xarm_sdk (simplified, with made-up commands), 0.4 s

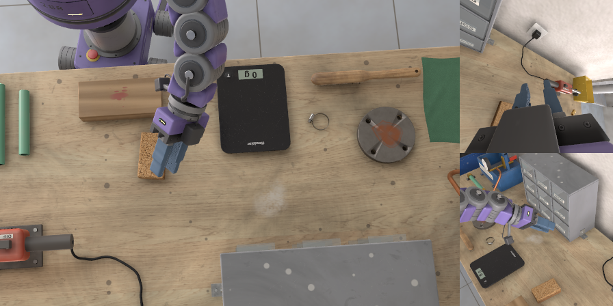R 566 353 1205, 76 -23 -60, 37 -60 70, 28. Camera 741 498 2342, -19 -2 -98, -13 99 0
arm.set_servo_cartesian([565.9, 353.3, 1204.8, 130.7, -21.8, 55.2])
arm.set_gripper_position(253)

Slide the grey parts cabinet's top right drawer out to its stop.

arm.set_servo_cartesian([578.8, 429.4, 1173.1, 110.3, -16.6, 78.3])
